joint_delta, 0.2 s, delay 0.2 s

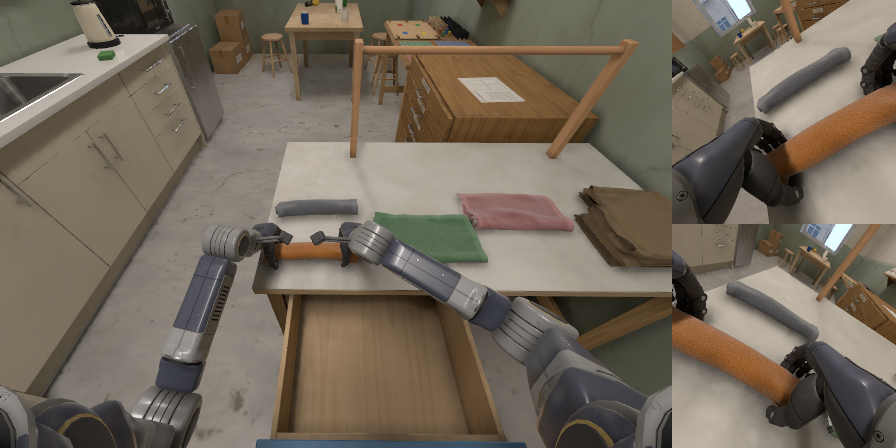R joints 26 47 -80 88 17 -67 63, 545 -21 817, 4 16 -99, 100 1 5, 59, tips 15 10 124, 21 84 125, 4 84 126, -13 85 122, -26 83 111. L joints 33 22 -42 95 14 -71 16, 543 162 815, 3 -15 -99, -100 -1 -3, 63, tips 15 -5 124, 21 -83 125, 4 -84 125, -13 -85 121, -28 -83 109. Torso joints 555. Base. Head 0 48. Camera 111 0 1415, 67 0 -74, 0 -100 0

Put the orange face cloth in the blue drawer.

R499501501499501500500487t500506500i500492500m500492500r500492500l499507498 L501495499499498509498487t500493500i500508500m500508500r500508500l500508500 B500500500 E500500
